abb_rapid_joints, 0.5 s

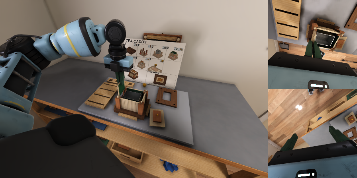R joints 154 39 -89 109 -56 102 -106, 401 -161 1139, 0 0 -100, 0 100 0, 110. L joints 139 67 -94 111 102 -100 -114, 451 354 1012, 0 0 -100, 36 -93 0, 5. Torso joints 377. Head 40 39. Camera 190 55 1290, 59 50 -64, 64 -77 0
T_ROB_R: MoveAbsJ [154.1,39.4,-88.8,109.5,-56.2,102.1,-105.9], vmax, fine, tool0;
T_ROB_R: g_MoveTo 110.0;
T_ROB_L: MoveAbsJ [139.2,67.1,-94.4,111.5,102.4,-100.3,-114.0], vmax, fine, tool0;
T_ROB_L: g_MoveTo 4.7;
Set_torso [377.3];
Set_head [40.0,39.5];

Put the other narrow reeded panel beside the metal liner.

T_ROB_L: MoveAbsJ [138.5,67.3,-94.5,111.9,101.8,-99.6,-113.9], vmax, fine, tool0;
T_ROB_L: g_MoveTo 0.4;
